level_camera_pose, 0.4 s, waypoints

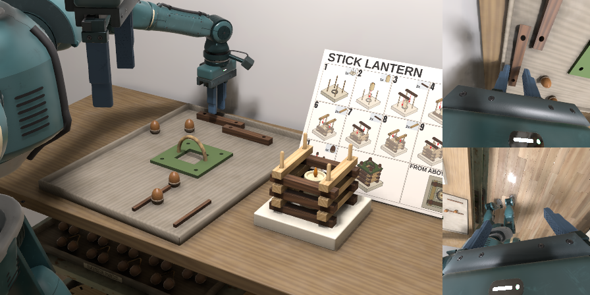R -123 293 784, 0 100 0, -8 0 -100, 110. L -18 748 1769, -1 100 0, -58 0 -81, 28. Base. Camera 799, 0 44 90, 100 1 0
R469573446500600500492500400110 L496687692499600500442500419028 B500500500

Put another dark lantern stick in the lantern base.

L495694692499600500443500418028
